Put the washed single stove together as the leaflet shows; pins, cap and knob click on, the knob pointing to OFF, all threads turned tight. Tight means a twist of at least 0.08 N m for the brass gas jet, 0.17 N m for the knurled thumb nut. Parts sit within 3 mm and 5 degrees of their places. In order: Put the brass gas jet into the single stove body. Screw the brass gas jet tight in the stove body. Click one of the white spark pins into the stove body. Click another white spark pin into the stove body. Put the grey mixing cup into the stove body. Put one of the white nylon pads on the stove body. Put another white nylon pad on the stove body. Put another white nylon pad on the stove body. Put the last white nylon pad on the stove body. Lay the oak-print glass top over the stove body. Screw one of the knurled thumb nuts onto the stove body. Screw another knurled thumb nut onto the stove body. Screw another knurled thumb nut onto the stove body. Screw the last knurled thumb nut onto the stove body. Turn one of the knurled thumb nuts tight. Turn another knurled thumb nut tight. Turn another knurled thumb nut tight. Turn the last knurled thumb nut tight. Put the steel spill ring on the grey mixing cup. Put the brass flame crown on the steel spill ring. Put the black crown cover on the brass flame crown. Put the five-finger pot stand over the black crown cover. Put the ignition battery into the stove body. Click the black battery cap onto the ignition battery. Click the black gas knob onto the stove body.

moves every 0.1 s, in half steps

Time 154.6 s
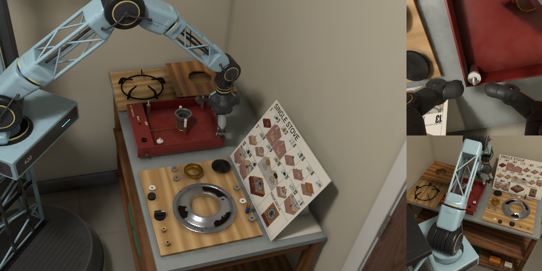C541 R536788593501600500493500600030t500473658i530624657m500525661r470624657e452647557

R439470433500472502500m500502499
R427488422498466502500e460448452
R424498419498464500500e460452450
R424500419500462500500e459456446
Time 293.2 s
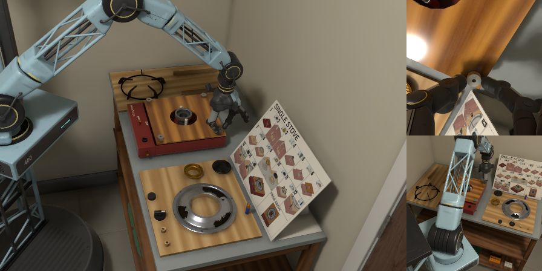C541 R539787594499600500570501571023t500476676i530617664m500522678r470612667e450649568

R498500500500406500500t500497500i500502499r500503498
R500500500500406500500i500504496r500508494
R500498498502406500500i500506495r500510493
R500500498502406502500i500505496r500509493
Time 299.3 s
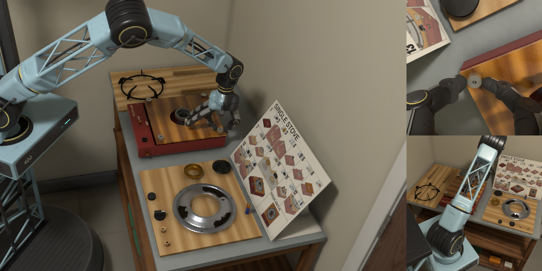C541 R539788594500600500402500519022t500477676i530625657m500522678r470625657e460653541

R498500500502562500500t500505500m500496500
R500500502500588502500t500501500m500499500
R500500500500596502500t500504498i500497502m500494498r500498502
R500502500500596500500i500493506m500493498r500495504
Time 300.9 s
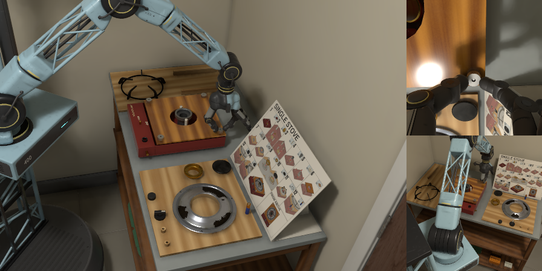C541 R539788594500600500599500516016t500479676i530613666m500518677r470613666e448649574

R500498502t500500499m500501500r500501499
R500498500500500500500t500499500m500502500
hold
R500500500t500499500m500502500
Rt500497500m500503500
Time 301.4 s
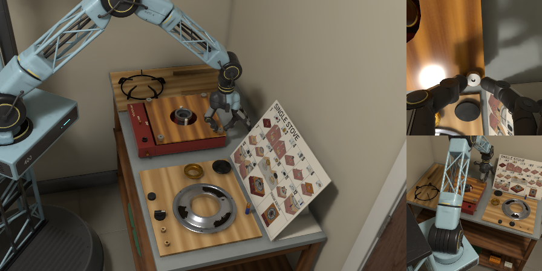C541 R539787594500600500599500514020t500477676i530613666m500520677r470614665e448650575

Rt500496499
R500500500500490500500
R498500502500454500500t500498500i500504497m500501500r500503498
R498500502500418502500i500507494m500502501r500507495
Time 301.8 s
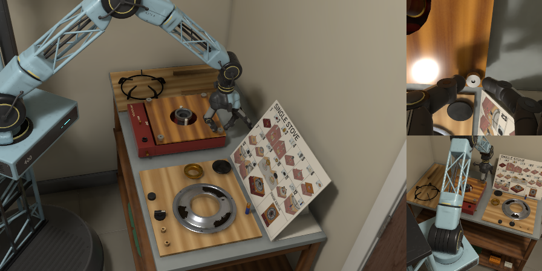C541 R539787595500600500593500537026t500474675i530615665m500522677r470616664e448649573

R500500500500406502500i500509493r500508494
R500500500500406500500i500507494r500506495
R500500500500406500500i500505496r500503497
R498498498500406500500r500502498
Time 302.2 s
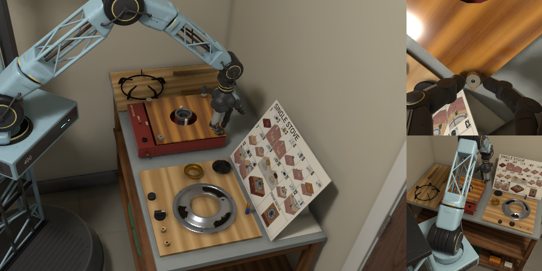C541 R539787595499600500545501589027t500473676i530622659m500524678r470622659e452649564

R500500498500406500500i500503497r500502498e511500466
R498500500500406500500i500502498r500504496
R498500500500406500500
R500500498502406500500i500503497
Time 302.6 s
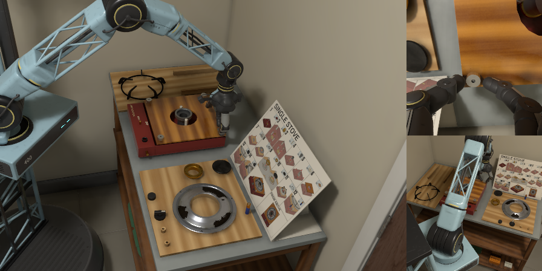C541 R539788595500600500474500597027t500473676i530623659m500524678r470622660e454649556

R500500498502406500500i500503497r500504496
R500500500500406500500
R500502500500406500500
R500502498500408500500e513512466
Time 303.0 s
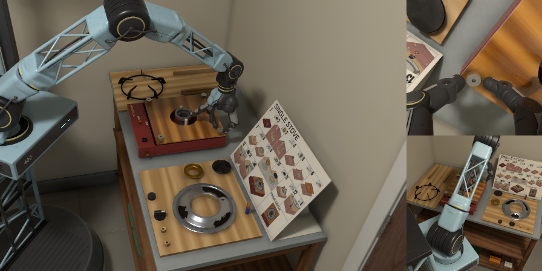C541 R539788595500600500417500555027t500473676i530622659m500524678r470622660e458651547

R500502498500410502500i500502498m500499500r500503497
R498500500500432500500t500504500m500495500
R500500500500466500500
R500500500500518500500t500504500m500495500
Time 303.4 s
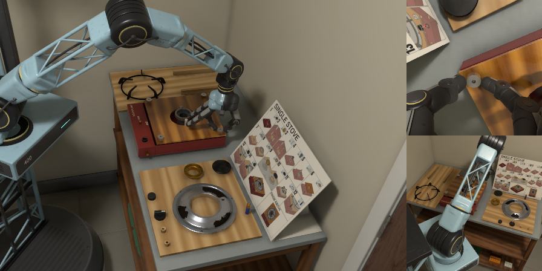C541 R539788595499600500402499520021t500476676i530621660m500521678r470621660e460653541

R500500500500564500500t500504500m500495500
R500500502500590500500t500501500m500496499
R500500500500596500500t500505498i500501499m500490496r500501499
R500500500500596500500t500509496i500497503m500484493r500497502
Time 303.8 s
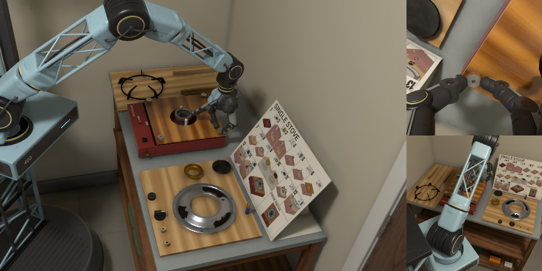C541 R539788595499600500435500576018t500477676i530621661m500519678r470620661e457652548

R500500500500598500500t500511496i500493506m500482493r500494505e485490547
R500500500500598500500t500509497i500492506m500485494r500494505
R500500500500596500500t500504499m500491497
R500500500500596500500i500499501m500494498r500501499
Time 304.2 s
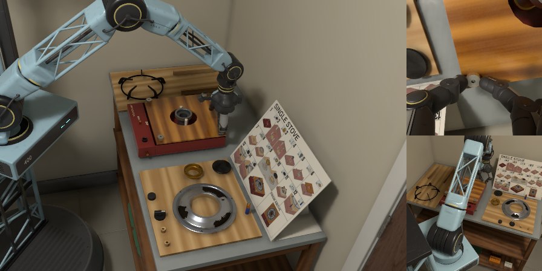C541 R539788595499600501504499600017t500478675i530612667m500518678r470613667e454650557

R500500500498596500500t500504499i500500499r500503498
R500500500498596500500
R500502500500596500500i500501499
R500502498500596500500i500499500r500502499
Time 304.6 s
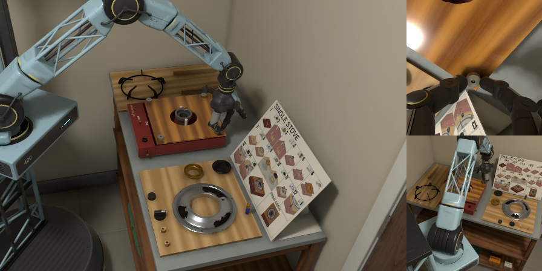C541 R539788595499600500570500571018t500477676i530613666m500519678r470616665e451649566

R500500498500596500500e485504547
R500500500500596500500
R500500500498580500500t500503499i500501500m500496499
R500498500500544500500t500501500m500499500
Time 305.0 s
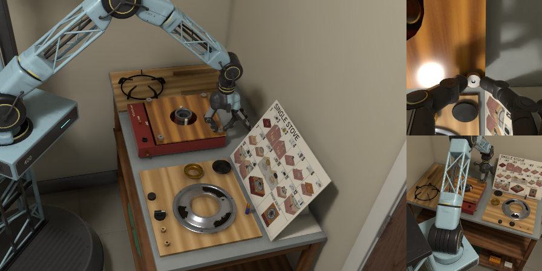C541 R539788594499600500599501515018t500477676i530612666m500519678r470615665e448650575

R500496500t500499500m500501500
hold
Rt500498500m500501500
Rt500498500m500502500
Rt500497500m500503500
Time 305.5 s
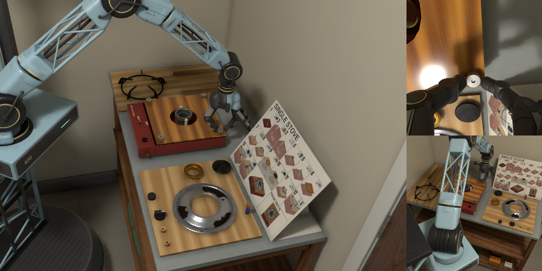C541 R539787595499600500599501514022t500475676i530613667m500521678r470615665e448650575

Ri500504497m500504500r500504497
Ri500508494r500506495
R500500500498488500500i500509493
R498500498498450500500i500507494r500505495
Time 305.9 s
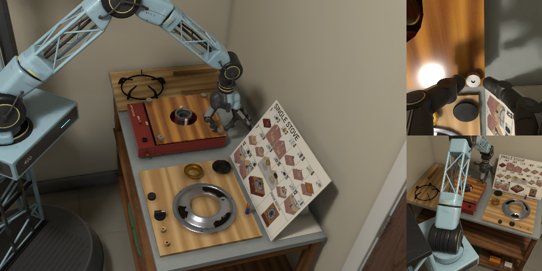C541 R539788595499600500597501523027t500474676i530620661m500524678r470618663e448650575

R498500498500416500500i500505496r500505496
R499498496500404500500i500503497
R500498500500404500500i500502498
R500500502500406500500r500505496
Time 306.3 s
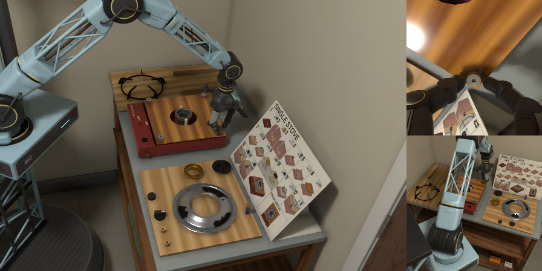C541 R539787595500600499558501581027t500474676i530624657m500524678r470621660e451649567

R500500500500406500500
R498500498500406500500e513500466
R498500498500406502500
R498500500500408502500
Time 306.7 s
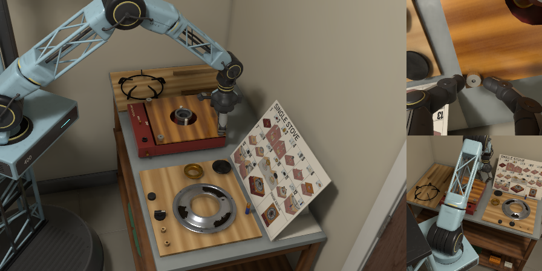C541 R539787595500600499490501599027t500474676i530625657m500524678r470625657e454649559

R500500498500408500500
R500500500500406500500
R500500500500406502500
R500502498500406502500
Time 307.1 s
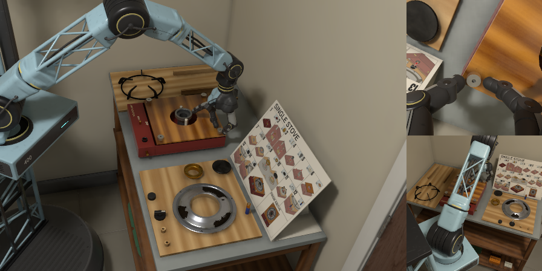C541 R539788595500600499427500568027t500474676i530625657m500524678r470625657e457651549

R500502498502406500500e513510464
R498502498502410500500t500501500m500498500
R498502500500436500500t500505500m500495500
R500500498500472500500m500495500
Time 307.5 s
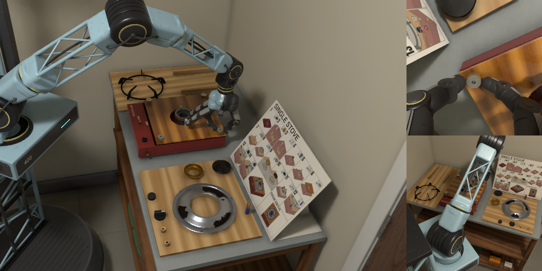C541 R539788594500600499402500519023t500476676i530625657m500521678r470625657e459653542

R500500500500522500500t500505500m500495500
R500500502500568500500t500501500m500498499
R500500502500592500500t500504499i500498502m500492497r500498502
R500500500500596500500t500508497i500493506m500485494r500494505
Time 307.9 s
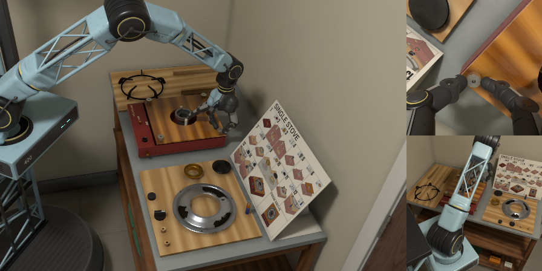C541 R539788595500600500423500564019t500477676i530624658m500520678r470624658e458652547

R500500498500596500500t500511496i500493506m500482493r500493506
R500500500500598500500t500509497i500492506m500486495r500493506
R500500500500598500500t500505499i500492506m500492498r500492506
R502500500500596498500t500504499i500492506m500494498r500495504
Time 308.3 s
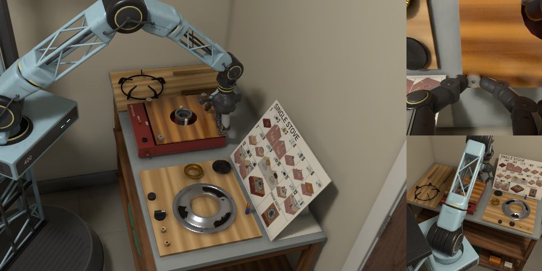C541 R539788595500600500487500599017t500478676i530614665m500519678r470615665e455650555

R502500500500596498500i500494504r500499501e483496549
R500500500500596500500i500498502r500499500
R500502500500596500500i500500499r500502498
R500502498500596500500
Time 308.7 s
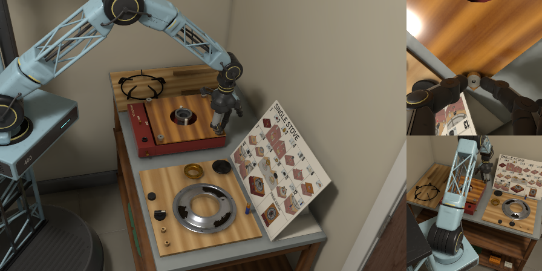C541 R539788595500600500557500582018t500478676i530610668m500519678r470614665e451649565

R500502498500596500500i500501499r500498501
R500502498500596500500
R500500498500596500500
R500500498498578500500t500502499m500496499r500501500
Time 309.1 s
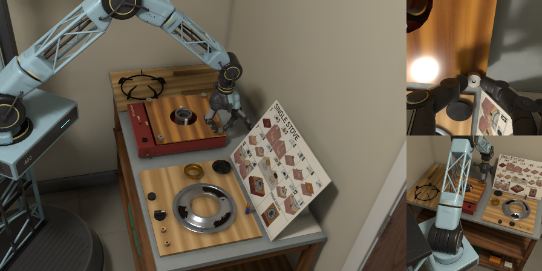C541 R539788594500600500597500524018t500478676i530612667m500519678r470612667e449650573

R500498500498538500500t500501500i500499500m500499500r500502499
R500496500500510500500t500499500m500501500
hold
Rt500498500m500501500r500501499
